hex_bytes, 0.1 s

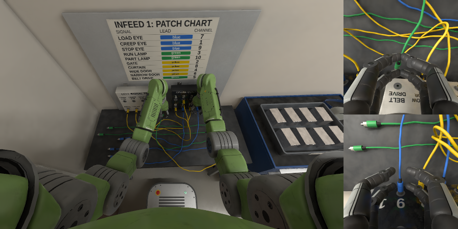R 169 704 475, 0 100 0, -100 0 -3, 19, tips 19 -17 146, 18 18 147, -18 18 146, -18 -17 147. L -67 705 440, 0 100 0, -100 0 -10, 0, tips 19 5 144, 18 -5 144, -18 -5 142, -18 4 142. Base. Head 0 57. Camera 796, 0 84 54, 100 0 0

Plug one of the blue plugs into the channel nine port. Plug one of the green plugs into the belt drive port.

88E7D97BA7FF7FF88FD9480080080080080080080080080080080080088685D7858027FF753FFF800800800800800800800800800800800800800800800800800
